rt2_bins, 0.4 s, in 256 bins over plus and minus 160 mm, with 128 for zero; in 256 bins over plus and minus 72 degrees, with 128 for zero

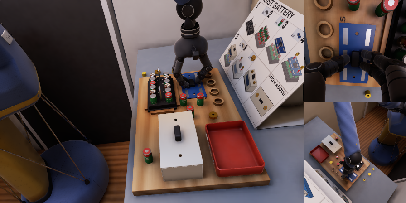R 687 -513 50, 0 0 -100, -87 49 0, 23, tips 0 -23 176, 15 22 177, -15 22 177. Base. Camera 286 -1038 515, 30 71 -64, 86 -50 -15

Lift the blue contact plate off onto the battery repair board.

0 126 130 143 128 128 128 199 128 128 128 128 129 128 128 129 128 128 128 128
